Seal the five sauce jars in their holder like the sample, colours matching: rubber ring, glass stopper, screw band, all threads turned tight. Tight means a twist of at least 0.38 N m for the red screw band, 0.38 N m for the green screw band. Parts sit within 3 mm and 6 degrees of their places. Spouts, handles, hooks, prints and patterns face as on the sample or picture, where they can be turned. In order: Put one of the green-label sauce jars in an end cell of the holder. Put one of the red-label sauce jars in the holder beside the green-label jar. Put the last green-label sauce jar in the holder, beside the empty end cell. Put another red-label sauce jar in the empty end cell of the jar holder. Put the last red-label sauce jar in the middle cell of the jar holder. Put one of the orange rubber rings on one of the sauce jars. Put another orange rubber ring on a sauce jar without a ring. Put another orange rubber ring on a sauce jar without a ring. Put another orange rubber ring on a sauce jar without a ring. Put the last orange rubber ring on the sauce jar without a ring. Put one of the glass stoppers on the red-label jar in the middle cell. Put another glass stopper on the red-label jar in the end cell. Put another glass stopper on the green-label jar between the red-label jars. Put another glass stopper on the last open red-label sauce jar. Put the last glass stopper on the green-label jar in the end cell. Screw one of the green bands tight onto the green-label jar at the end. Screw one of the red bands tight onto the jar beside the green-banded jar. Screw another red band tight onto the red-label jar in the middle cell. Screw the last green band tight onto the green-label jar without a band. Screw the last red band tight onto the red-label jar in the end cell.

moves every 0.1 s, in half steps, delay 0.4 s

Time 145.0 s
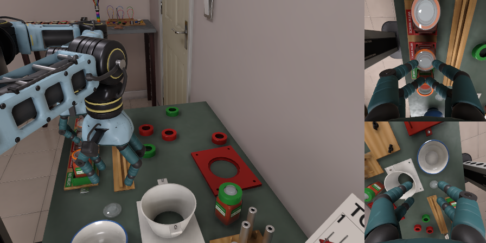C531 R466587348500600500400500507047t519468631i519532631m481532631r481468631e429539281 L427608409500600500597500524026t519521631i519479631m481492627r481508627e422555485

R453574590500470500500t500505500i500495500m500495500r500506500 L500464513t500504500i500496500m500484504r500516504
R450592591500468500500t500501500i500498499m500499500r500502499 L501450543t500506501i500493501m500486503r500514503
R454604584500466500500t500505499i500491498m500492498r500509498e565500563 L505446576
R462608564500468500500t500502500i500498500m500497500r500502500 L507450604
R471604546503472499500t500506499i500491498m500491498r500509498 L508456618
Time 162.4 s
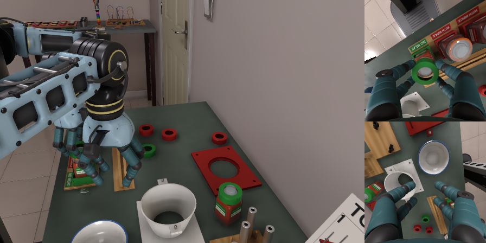C531 R466588347500600501400500506035t519474631i519525631m481525631r481475631e429540281 L430607394500600501528499596034t519525630i519475631m481474631r481526631e428559469

L496504503t499483495i501531487m501531487r501469487
L496504503
L496504503
L496504503
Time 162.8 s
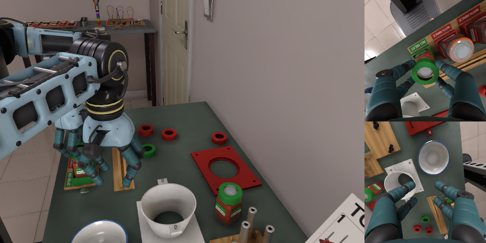C531 R466588347500600501400500506035t519474631i519525631m481525631r481475631e429540281 L431608394500600501528499596034t519525630i519475631m481474631r481526631e428560470

L497506501
L499504502
Li501530487m501531487r501469487
Li501530487m501531487r501469487
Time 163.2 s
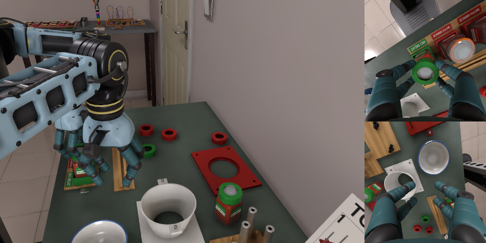C531 R466588347500600501400500506035t519474631i519525631m481525631r481475631e429540281 L430609394500600501528499596034t519525630i519475631m481475631r481526631e428560470

Li501530487m501531487r501469487
Li501530487m501531487r501469487
Li501530487m501531487r501469487
L497500501500508500500i501530487m501531487r501469487
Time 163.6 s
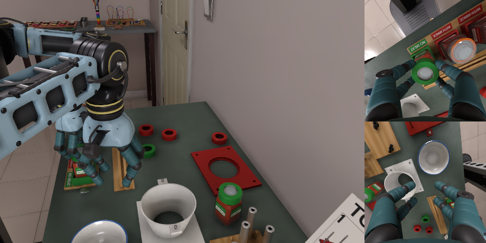C531 R466588347500600501400500506035t519474631i519525631m481525631r481475631e429540281 L431610394500600501528499596034t519525630i519475631m481475631r481526631e428560470

L497500501500546500500i501530487m501531487r501469487
L497502501500590500500i501530487m501531486r501469487
L497504501500626500500i501530487m501531486r501469487
L496504503500644500500i501530487m501531487r501469487
L498504504500652500500t500479493i500532487m500532487r500468487
L498506504500654500500
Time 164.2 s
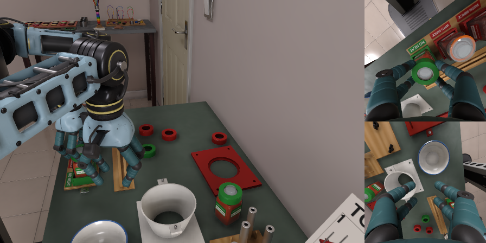C531 R466588347500600501400500506035t519474631i519525631m481525631r481475631e429540281 L430610394500600501545499589034t519525630i519475631m481475631r481526631e428560470

L498506504502656501500
L498504504502656501500
L498504504502656501500
L498504504500656500500
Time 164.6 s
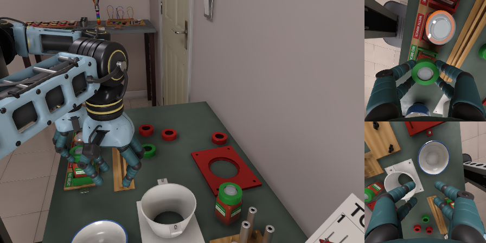C531 R466588347500600501400500506035t519474631i519525631m481525631r481475631e429540281 L430610394500600500595500532034t519525630i519475631m481475631r481526631e428558470

L498502504500656500500
L498504504500656500500
L496504503501656498500
L496502503501656498500
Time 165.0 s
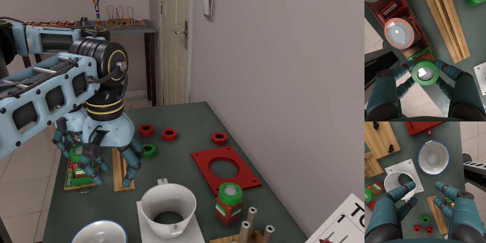C531 R466588347500600501400500506035t519474631i519525631m481525631r481475631e429540281 L430610394500600500587500452034t519525630i519475631m481475631r481526631e428557470

L496502503501656498500
L498502504502656501500
L498504504502654501500
L498504504502654501500
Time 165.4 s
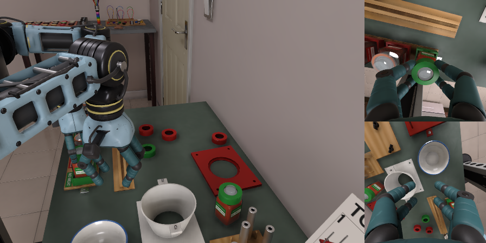C531 R466588347500600501400500506035t519474631i519525631m481525631r481475631e429540281 L430611394500600500523500403034t519525630i519475631m481475631r481526631e428555471

L498502504500656500500
L498502504500656500500
L498502504500656500500
L496504503500656500500
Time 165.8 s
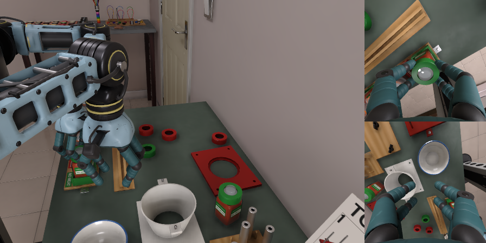C531 R466588347500600501400500506035t519474631i519525631m481525631r481475631e429540281 L430611394500600500444500417034t519525630i519475631m481475631r481526631e428554470

L496504503500656500500
L498502504500656500500
L498502504500656500500
L498502504500656500500
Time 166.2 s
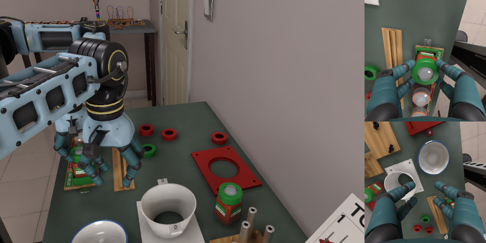C531 R466588347500600501400500506035t519474631i519525631m481525631r481475631e429540281 L430611394500600500401500485034t519525630i519475631m481475631r481526631e428553470

L498504504502654501500
L498504504502648501500
L498504504502610501500
hold
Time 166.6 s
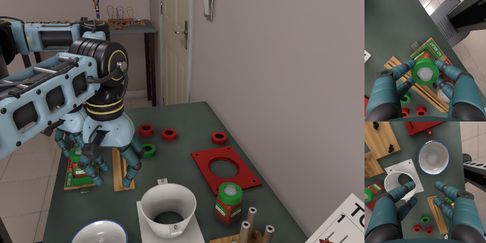C531 R466588347500600501400500506035t519474631i519525631m481525631r481475631e429540281 L430611394500600500422500563034t519525630i519475631m481475631r481526631e428552471

L498502504500528500500
hold
hold
hold
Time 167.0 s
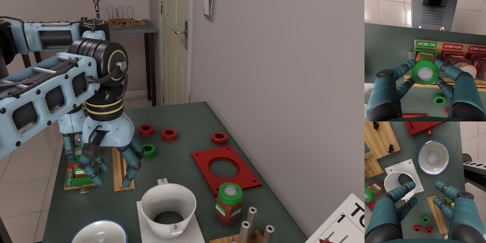C531 R466588347500600501400500506035t519474631i519525631m481525631r481475631e429540281 L430611394500600500476500597034t519525630i519475631m481475631r481525631e428552470

hold
hold
L498502504500484500500t499480493i500531487m500531487r500469487
L498500504500464500500t499489496i500521493m500520493r500480493
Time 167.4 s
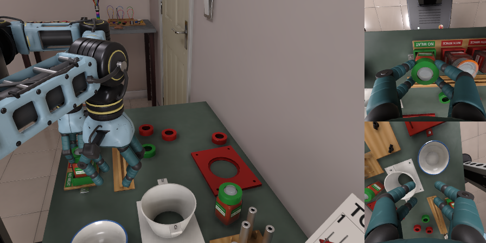C531 R466588347500600501400500506035t519474631i519525631m481525631r481475631e429540281 L430611394500600500480500598034t519524630i519474631m481475631r481525631e428552470

L498498504500426500500t499502500i500503499m500502499r500498499
L497498501500390500500t500509501i500492500m500492500r500508500
L497498501500366500500t500509501i500491500m500492500r500509500
L497498501500354500500t500508501i500491501m500492501r500509501
L497498501500350500500t500503500i500496500m500496500r500504500
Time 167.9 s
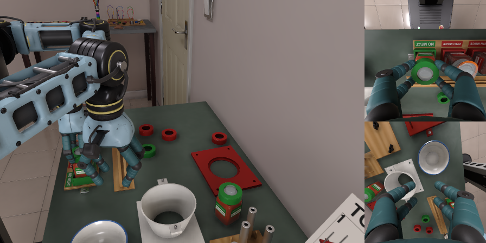C531 R466588347500600501400500506035t519474631i519525631m481525631r481475631e429540281 L430611394500600500471500596035t519525630i519474631m481474631r481526631e428552471

L497498501500348500500t499500500i500499500m500499500r500501500
L497498501498348499500t500499500i500501500r500499500
L497498501499348497500
L497500501499348497500
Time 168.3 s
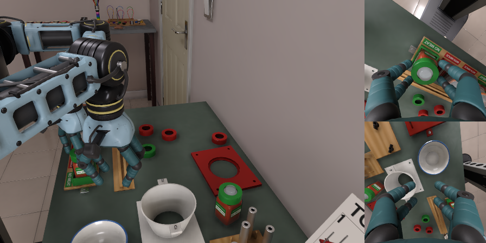C531 R466588347500600501400500506035t519474631i519525631m481525631r481475631e429540281 L430611394500600500417500556053t519535631i519465631m481466631r481534631e428552470

L499500502500348500500
L499500502500348500500
L499500502500348500500
L496500503501348498500
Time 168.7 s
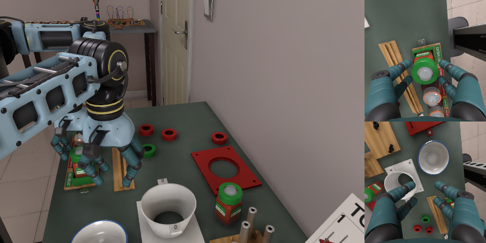C531 R466588347500600501400500506035t519474631i519525631m481525631r481475631e429540281 L430611394500600500402500478052t519534631i519466631m481466631r481534631e428553470

L496500503499350497500
L497498501499350497500
L497498501498348499500
L497498501500348500500
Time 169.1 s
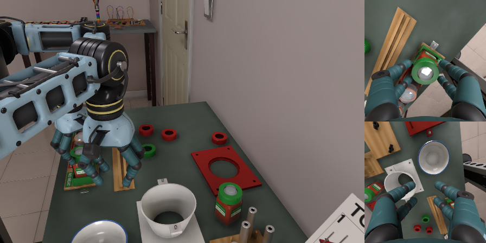C531 R466588347500600501400500506035t519474631i519525631m481525631r481475631e429540281 L431611394500600500448500414052t519534631i519466631m481466631r481534631e428554470

L497500501500348500500
L497500501500348500500
L497500501500348500500
L497500501500348500500
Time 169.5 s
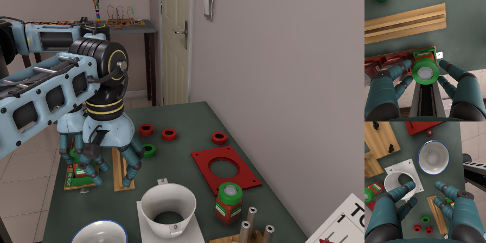C531 R466588347500600501400500506035t519474631i519525631m481525631r481475631e429540281 L430611394500600500526500403052t519534631i519466631m481466631r481534631e428554470

L497500501501348498500
L497498501499348497500
L497498501499348497500
L497498501498348499500
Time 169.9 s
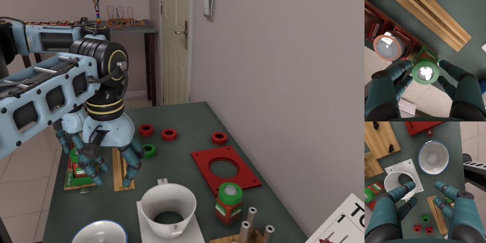C531 R466588347500600501400500506035t519474631i519525631m481525631r481475631e429540281 L430611394500600500588500452052t519534631i519466631m481466631r481534631e428556470

L499500502500348500500
L499500502500350500500
L499500502500356500500
L497500501498394499500
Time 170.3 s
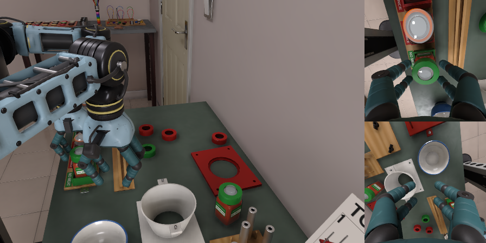C531 R466588347500600501400500506035t519474631i519525631m481525631r481475631e429540281 L430611394501600500595499531052t519534631i519466631m481466631r481534631e428557470

L497500501498436499500
hold
hold
hold
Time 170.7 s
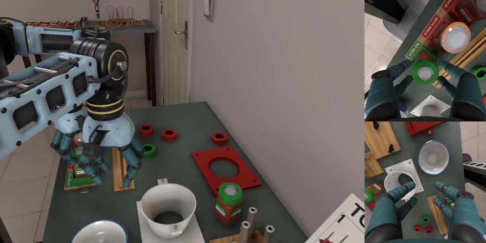C531 R466588347500600501400500506035t519474631i519525631m481525631r481475631e429540281 L430611394500600501546499589052t519534631i519466631m481466631r481534631e428558470

hold
Lt500494500i500506500m500506500r500494500
Lt500488500i500512500m500512500r500488500
Lt500488500i500512500m500512500r500488500
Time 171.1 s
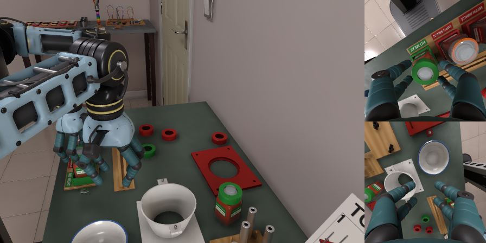C531 R466588347500600501400500506035t519474631i519525631m481525631r481475631e429540281 L430611394500600500528500596052t519534631i519466631m481466631r481534631e428559470

Lt500496499i500506499m500506499r500494499
Lt500491497i500516495m500516495r500484495
L497502501t500483493i500528489m500528489r500473489
Lt500482494i500528489m500528489r500472489
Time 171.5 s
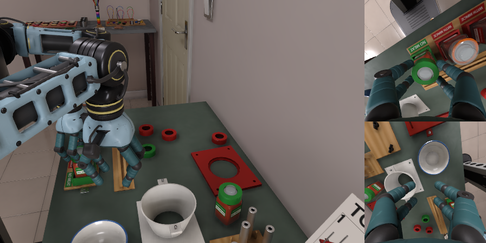C531 R466588347500600501400500506035t519474631i519525631m481525631r481475631e429540281 L430611394500600500528500596037t519526632i519473632m481472631r481527631e428559470

L497502501t500487496i500522493m500521493r500479493
L497504501
L497506501
Lt499485496i500525491m500524492r500476491
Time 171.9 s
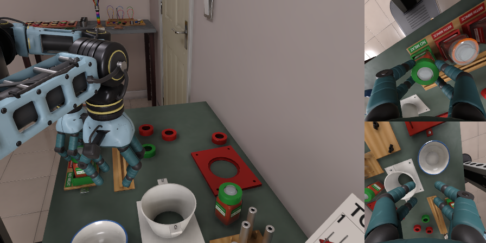C531 R466588347500600501400500506035t519474631i519525631m481525631r481475631e429540281 L430611394500600500528500596034t519525630i519474631m481474631r481525631e428559470

Lt499483494i500528489m500527490r500472489
L497506501500508500500t499481493i500531487m500530488r500470487
L497504501502542501500
L497504501502580501500
L497504501502612501500
